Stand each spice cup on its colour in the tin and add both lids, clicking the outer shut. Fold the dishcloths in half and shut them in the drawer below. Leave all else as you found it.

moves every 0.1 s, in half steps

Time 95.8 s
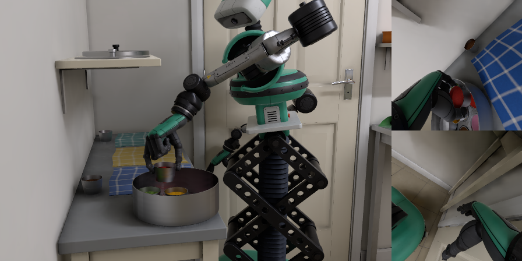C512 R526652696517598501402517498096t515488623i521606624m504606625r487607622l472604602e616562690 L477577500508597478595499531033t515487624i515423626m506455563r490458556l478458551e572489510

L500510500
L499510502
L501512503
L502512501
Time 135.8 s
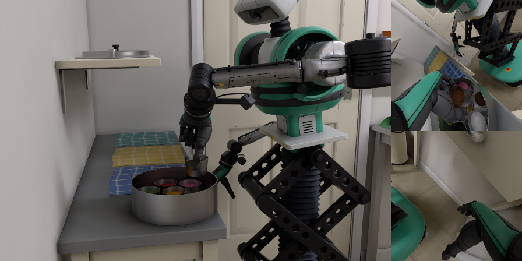C512 R520653632516598506407517468096t515488623i521606624m504606625r487607622l472604602e608562653 L500567485483598501493500400033t515487624i515422625m506455563r490457556l478459551e583511447

L524506501
L511504501
hold
L500500500
hold
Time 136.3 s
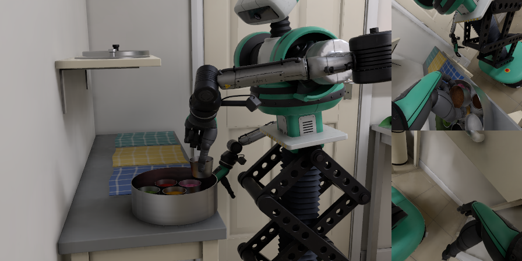C512 R520653631516598506407517468096t515488623i521606624m504606625r487607622l472604602e608562653 L502568485483599501492500400033t515487624i515422625m506455563r490457556l478459551e586508447

L500500500502500501500
L501504498502498501500
L500506496500496500500
L502508496500496500500e504508500
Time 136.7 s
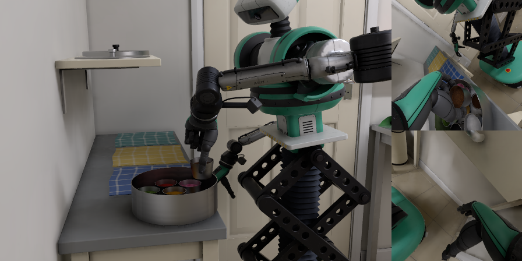C512 R520652631516598506407517468096t515488623i521606624m504606625r487607622l472604602e608562653 L502569484483598502494500400033t515487624i515422625m506455563r490457556l478459551e586508447

L501510498e504506500
L500510500
L500512500
L500512500
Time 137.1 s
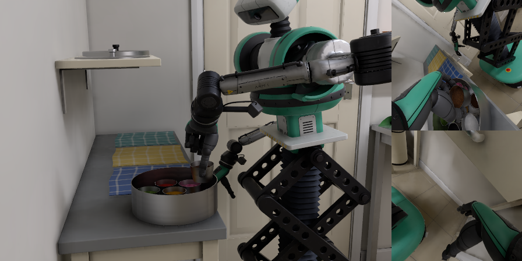C512 R520652631516598506407517468096t515488623i521606624m504606625r487607622l472604602e608562653 L502571484482598502495501400033t515487624i515422625m506455563r490457556l478459551e586509447

L500512500
L500510500
L500510500
L502512501
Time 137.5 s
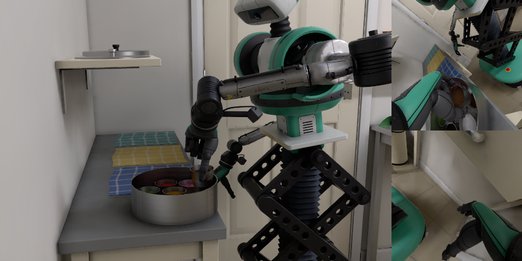C512 R520652631516598506407517468096t515488623i521606624m504606625r487607622l472604602e608562653 L502574484483598502495501400033t515487624i515422625m506455563r490457556l478459551e586509447

L502512501
L500510500
L500510500
L500512500
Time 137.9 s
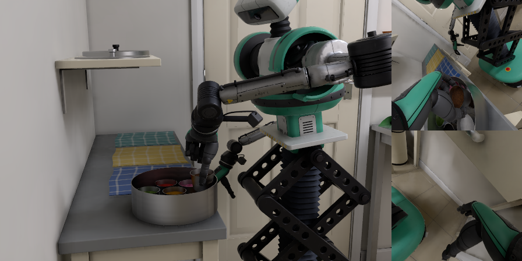C512 R520652631516598506407517468096t515488623i521606624m504606625r487607622l472604602e608562653 L502576484482598501495501400033t515487624i515422625m506455563r490457556l478459551e585510447

L500512500
L500510500
L500510500
L500510500
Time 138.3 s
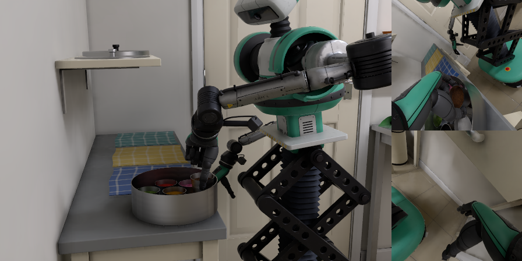C512 R520652631516598506407517468096t515488623i521606624m504606625r487607622l472604602e608562653 L502579484483598502495501400033t515487624i515422625m506455563r490457556l478459551e585510447

L500512500
L500512500
L502510501
L502510501
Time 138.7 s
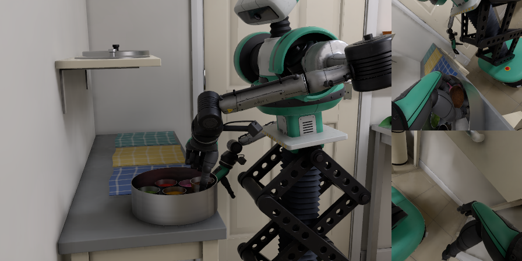C512 R520652631516598506407517468096t515488623i521606624m504606625r487607622l472604602e608562653 L502582484482598502495501400033t515487624i515422625m506455563r490457556l478459551e584511447

L500510500
L500512500
L500512500
L500510500
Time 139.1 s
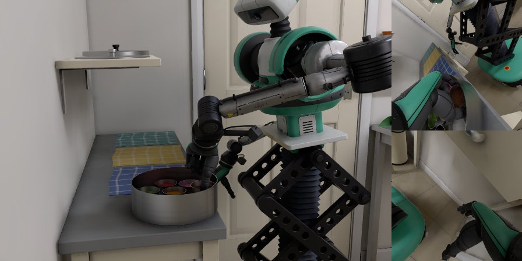C512 R520652631516598506407517468096t515488623i521606624m504606625r487607622l472604602e608562653 L502584484482598502495501400033t515487624i515422625m506455563r490457556l478459551e584511447

L500508500
hold
L500502500
hold
hold
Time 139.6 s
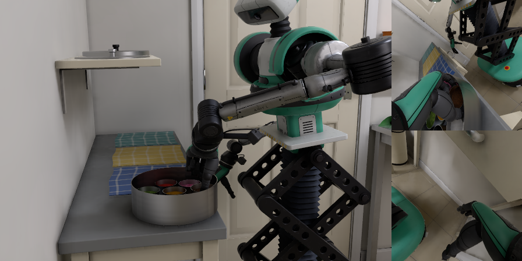C512 R520652631516598506407517468096t515488623i521606624m504606625r487607622l472604602e608562653 L502586484482598502495501400033t515487624i515422625m506455563r490457556l478459551e583512447

L499500502500498500500
L499502502500496500500
L499506502498494499500
L500508500
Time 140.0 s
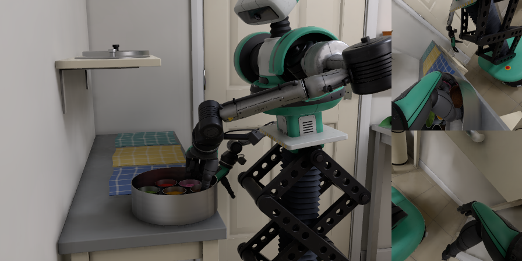C512 R520652631516598506407517468096t515488623i521606624m504606625r487607622l472604602e608562653 L502586484483598501498500400033t515487624i515422625m506455563r490457556l478459551e583512447

L502508501500496500500
L500506500
L500506500
L500506500
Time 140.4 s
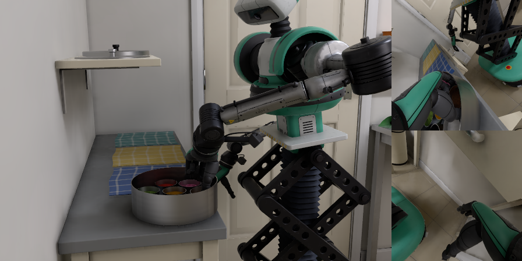C512 R520652632516598506407517468096t515488623i521606624m504606625r487607622l472604602e608562653 L502588484483598500499500400033t515487624i515422625m506455563r490457556l478459551e583512447

L502506501
L500498500
hold
hold
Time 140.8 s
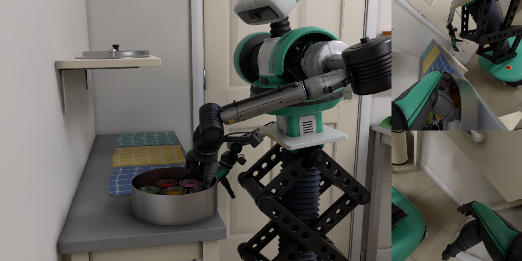C512 R520652631516598506407517468096t515488623i521606624m504606625r487607622l472604602e608562653 L502588484483598500499500400033t514487624i515422625m506455563r490457556l478459551e583512447

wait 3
L502500501t500494500i500506500
Lt500499500i500501500
L501500498t500501500i500499500
Lt500502500i500499500
Lt500502500i500498500
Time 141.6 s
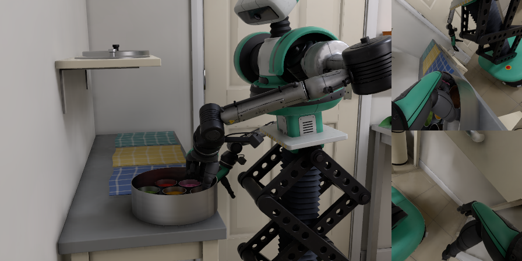C512 R520652631516598506407517468096t515488623i521606624m504606625r487607622l472604602e608562653 L502588484483598500499500400036t514489624i515420626m506455563r490457556l478459551e584512447

Lt500503500i500498500
Li500498500
Lt500501500i500498500m500501503r500501502l500501501
Lt500499500m500501506r500503503l501503503
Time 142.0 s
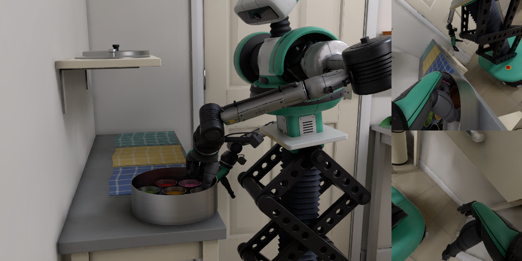C512 R520652631516598506407517468096t515488623i521606624m504606625r487607622l472604602e608562653 L502588484483598500499500400039t514491624i515418626m506456564r490458557l478459551e584512447

L500500500499498497500t501499500r500502506l501502505
L500500500498498495500m500500506r500501504
L498500499498498495500m500500506r500500503
L498498499r500500502l500500502
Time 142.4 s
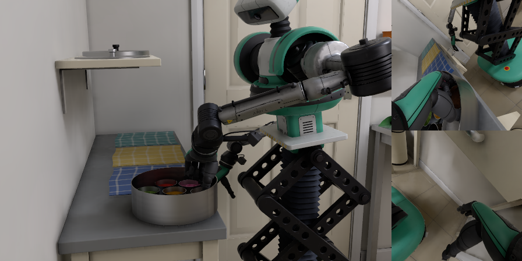C512 R520653632516598506407517468096t515488623i521606624m504606625r487607622l472604602e608562653 L502588484486599499501499400038t515490624i515417626m506457572r490460562l479461556e583512447

L500494500r500500502
L502488501m500500501r500500502l500500502
L500486500r500500502
L500484500r500500502l500500502
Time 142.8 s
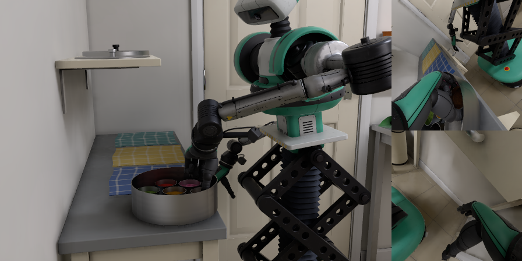C512 R520652631516598506407517468096t515488623i521606624m504606625r487607622l472604602e608562653 L502586484486599499501499400038t515490624i515417626m506457574r490460564l478461558e583512447

L500482500
L500478500r500500501
L500474500
L500470500
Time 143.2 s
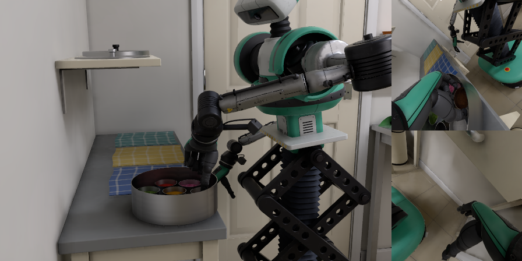C512 R520653631516598506407517468096t515488623i521606624m504606625r487607622l472604602e608562653 L502581484486599499501499400038t515490624i515417626m506457574r490460566l478461559e584511447

L498464499
L497458501
L499452502501500498500
L500458500
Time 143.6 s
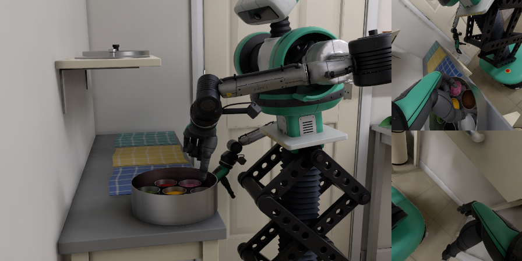C512 R520652631516598506407517468096t515488623i521606624m504606625r487607622l472604602e608562653 L502572484486599499501499400038t515490624i515417626m506457574r490460566l478461559e586509447

L501478498
L500494500
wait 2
Li500499500m500500501
Lt500504501i502493501m499499510
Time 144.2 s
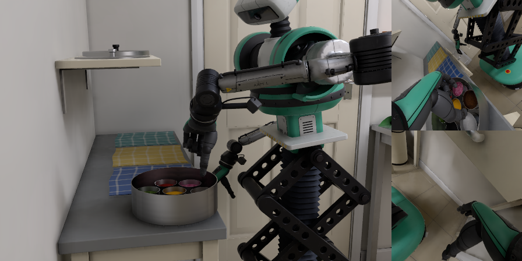C512 R520652632516598506407517468096t515488623i521606624m504606625r487607622l472604602e608562653 L502570484486599499501500400038t515490624i515417626m506457575r490460566l478461559e586509447

Lt500512501i505488501m499492530
Lt500518499i507482499m499465546
Lt500517498i506484498m501446538
Lt500511498i503490498m501452519
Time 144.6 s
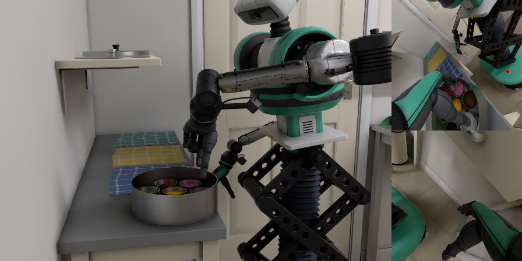C512 R520652631516598506407517468096t515488623i521606624m504606625r487607622l472604602e608562653 L502570484486599499501500400088t515509624i522396625m506415625r490460566l478461559e586509447

Li502496499m501468504
hold
hold
L499480497500496500500t500496501i500504501m500507499
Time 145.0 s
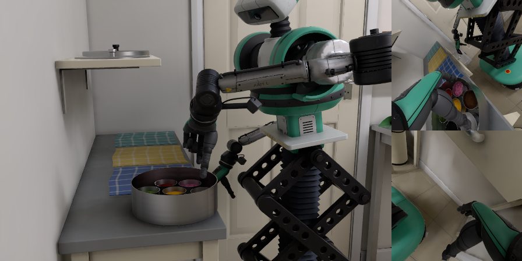C512 R520653631516598506407517468096t515488623i521606624m504606625r487607622l472604602e608562653 L502570484486599499501500400096t515512623i524395624m507394626r490460566l478461559e586509447

L499456493501492498500t500490501i500510501m500511499
L498430490502490496500t500487501i500512501m500511500
L498414490500486496500t500487500i500511500m500511500
L497404492501484494500t500489500i500511500m500512500
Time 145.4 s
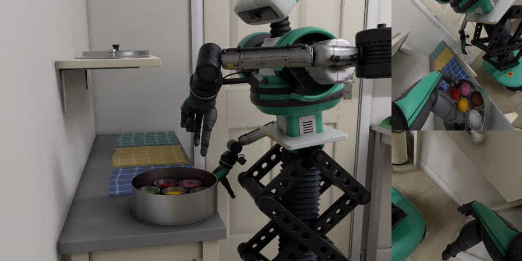C512 R520652631516598506407517468096t515488623i521606624m504606625r487607622l472604602e608562653 L502555482489599499510500400072t515497624i523409626m506410625r490460566l478461559e588506448

L496404494501484494500t500488500i500511500m500512500
L495402497501484494500t500494500i500511500m500510500
L494400499501482494500t500495500i500504500m500505500
L494396504503482495500t500497500i500504500m500503500
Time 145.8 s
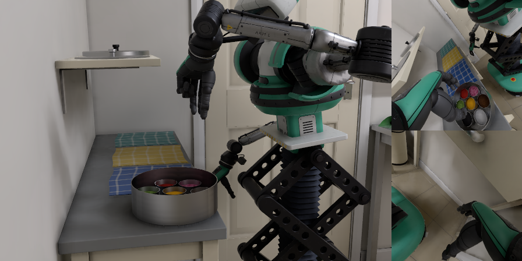C512 R520653632516598506407517468096t515488623i521606624m504606625r487607622l472604602e608562653 L501534481493600499522500402053t515488624i523420626m506421625r490460566l478461559e586507448

L492396503503482495500t500496500
L490398502501482494500t500499500i500501500
L489404504502482492500t500495500i500503500m500503500r500500499l501500499
L487410504502482492500t500498500i500501500m500501500r500500501l501500500e412524500
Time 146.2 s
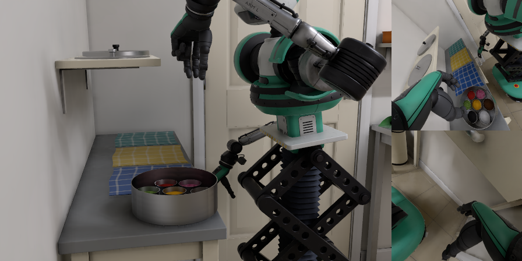C512 R520652631516598506407517468096t515488623i521606624m504606625r487607622l472604602e608562653 L500513482498600500534500406046t515484624i523423626m506423625r490460565l479461559e573514446

L483418507501482494500t500496500i500502500m500502500r499500500
L473424518501482498500t500501500i500499500m500499500r500500501l500500501
L459430528501484498500
L441436542500484500500e410472526
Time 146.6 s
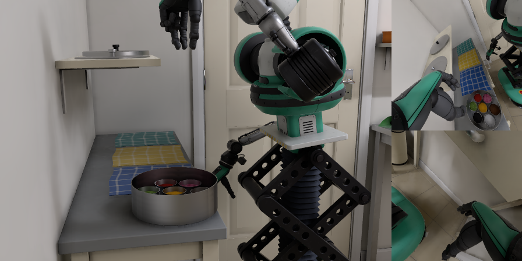C512 R520652631516598506407517468096t515488623i521606624m504606625r487607622l472604602e608562653 L495499485500600500544501410046t515484624i523423626m506423625r490460566l479461560e554514449

L426442552498484499500e422452530
L424456558497484501500e435450532
L424472558499486502500e441466533
L429486556501492503500
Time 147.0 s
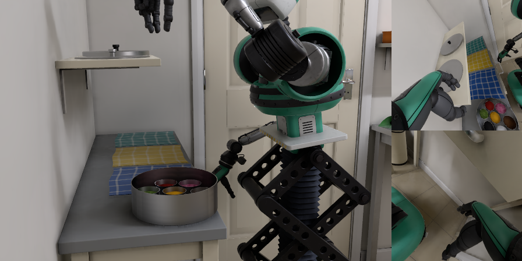C512 R520653632516598506407517468096t515488623i521606624m504606625r487607622l472604602e608562653 L478489498500600500555500416047t515484624i523422626m506422625r490460566l479461560e539504456

L433500553
L436502555
L438508556
L441508555
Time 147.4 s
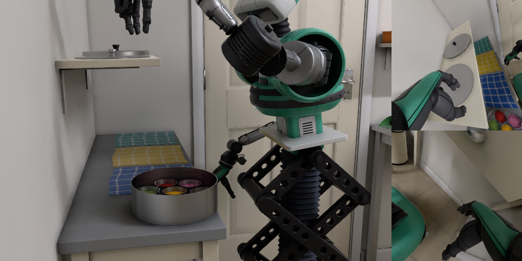C512 R520653632516598506407517468096t515488623i521606624m504606625r487607622l472604602e608562653 L464489510500600500555500416047t515484624i523422626m506422625r490460566l479461560e528502464

L442508553
L446510549499498502500
L451512544
L459512537
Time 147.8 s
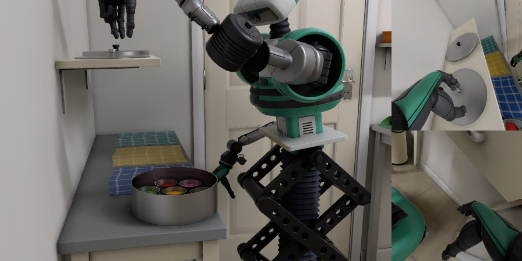C512 R520653632516598506407517468096t515488623i521606624m504606625r487607622l472604602e608562653 L453492520500600500555500417047t515484624i523422626m506422625r490460566l479461560e520500472

L464514531
L469520525
L473524522
L481524515
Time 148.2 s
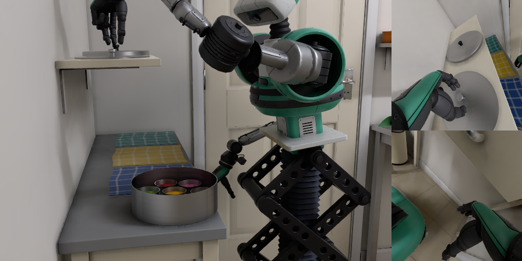C512 R520653632516598506407517468096t515488623i521606624m504606625r487607622l472604602e608562653 L447496525500600500555500417047t515484624i523422626m506422625r490460566l479461560e516501477

L489518508
L495510504
hold
hold
hold
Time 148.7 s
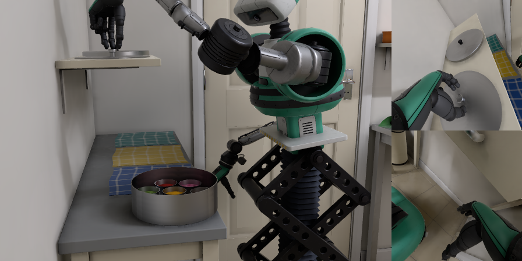C512 R520653632516598506407517468096t515488623i521606624m504606625r487607622l472604602e608562653 L446498526500600500556500417047t515484624i523422626m506422625r490460566l479461560e515502477

L501502498t500495500i500506500m500505500
L499506497
L497510496500502500500t500495500m500505500
L497510496m500501500
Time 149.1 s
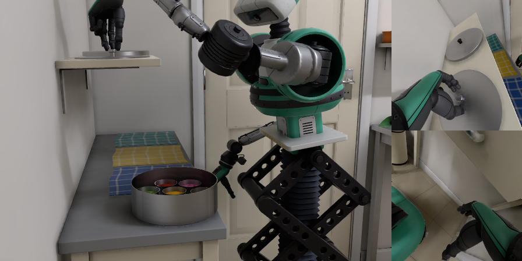C512 R520653632516598506407517468096t515488623i521606624m504606625r487607622l472604602e608562653 L446499525500600500555500417037t515480624i523428626m506427625r490460566l479461560e515503477

L499510497t499500500m500501500e505500494
L499510497t500499500
L499508497
L498512499
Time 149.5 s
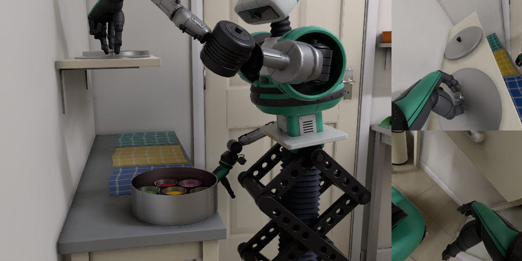C512 R520653632516598506407517468096t515488623i521606624m504606625r487607622l472604602e607562653 L445501525500600500555500416035t515479624i523428626m506428625r490460566l479461560e516503476

L500506500
L500506500
L500506500
L502506501
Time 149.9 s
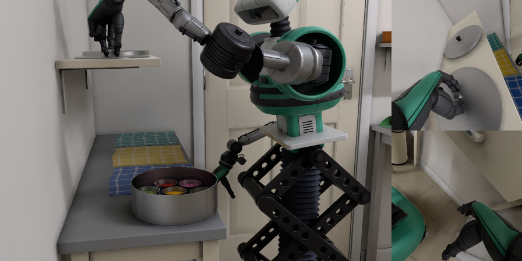C512 R520652632516598506407517468096t515488623i521606624m504606625r487607622l472604602e607562653 L445503525500600500555500416035t515478624i523428626m506428625r490460566l479461560e516504475

L502506501
L500500500
Li501500500
hold
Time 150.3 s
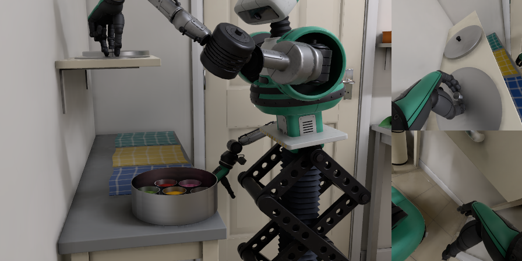C512 R520653632516598506407517468096t515488623i521606624m504606625r487607622l472604602e607562653 L445503525500600500555500416035t515478624i524429626m506428625r490460566l479461560e516504475

hold
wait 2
L500498500
L500496500
hold
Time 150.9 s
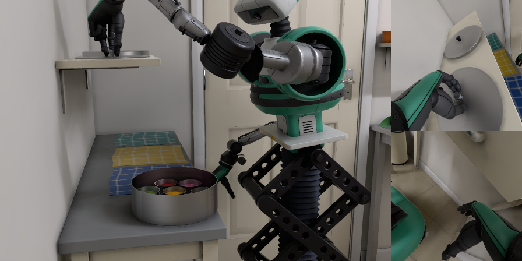C512 R520653631516598506407517468096t515488623i521606624m504606625r487607622l472604602e607562653 L445502525500600500555500416035t515478624i524429625m506428625r490460566l479461560e516504475

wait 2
Lt500495500i500505500m500505500
hold
Lt500495500i500506500m500505500
Lt500495500i500506500m500505500
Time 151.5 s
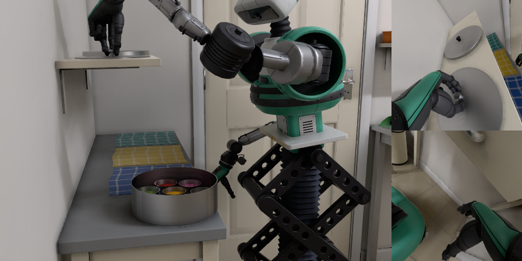C512 R520653632516598506407517468096t515488623i521606624m504606625r487607622l472604602e607562653 L445502525500600500555500416025t515474624i524434626m506433625r490460566l479461560e516504475

Lt500496500i500506500m500505500
Lt500496500i500506500m500505500
Lt500496500i500506500m500505500
Lt500495500i500506500m500505500
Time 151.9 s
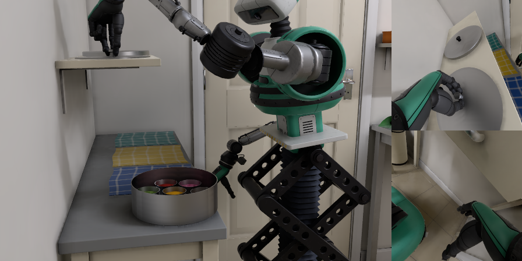C512 R520653632516598506407517468096t515488623i521606624m504606625r487607622l472604602e607562653 L445502525500600500555500416015t515470625i524440626m506438626r490460566l479461560e516504475

Lt500496499i499503499m500502499
Lt501488496i498505497m500504497r500500498l500499498
Lt502481493i498508496m499507496r500500497l501500497
Lt502480493i498509496m499508496l501500497
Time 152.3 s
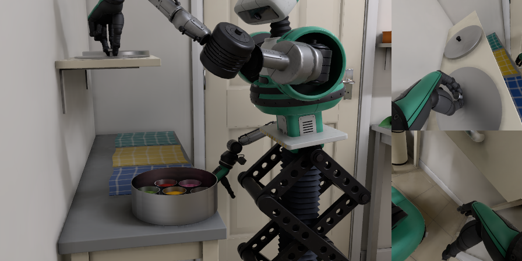C512 R520653631516598506407517468096t515488623i521606624m504606625r487607622l472604602e607562653 L445502525500600500555500416010t515466624i524441625m506441624r490460565l479461558e516504475

Lt502486495i498509497m500506498r500500497l501500497
Lt501490497i498508498m500505498r500500497
Ll500500498
Lr500500497l500500498
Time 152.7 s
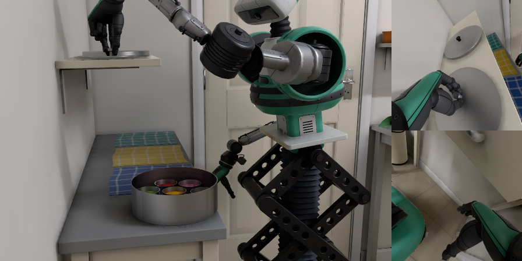C512 R520653632516598506407517468096t515488623i521606624m504606625r487607622l472604602e607562653 L445502525500600500555500416009t515466624i524442625m506441625r491460561l479461555e516504475

Lt502489497l500500498
hold
Lr499499498l500499498
hold
hold
Lr500499499l500499499
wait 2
L500494500r500499499l500499499
